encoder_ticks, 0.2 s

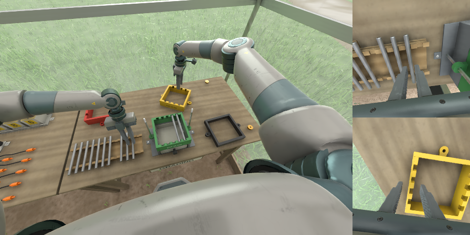R joints 88 18 -110 49 -78 72 -27, 790 -213 74, 0 0 -100, -83 56 0, 46. L joints 85 36 -109 114 -83 76 -105, 432 158 58, -34 -1 -94, 0 -100 1, 19. Torso joints 763. Base. Camera 126 -17 656, 55 -14 -82, -25 -97 0
3044,2255,794,2603,1164,2871,1740,46,3012,2459,813,3343,1104,2913,855,19,763,0,0,2048

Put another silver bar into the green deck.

3044,2254,794,2602,1164,2872,1740,46,2984,2451,802,3323,1077,2898,847,19,763,0,0,2048
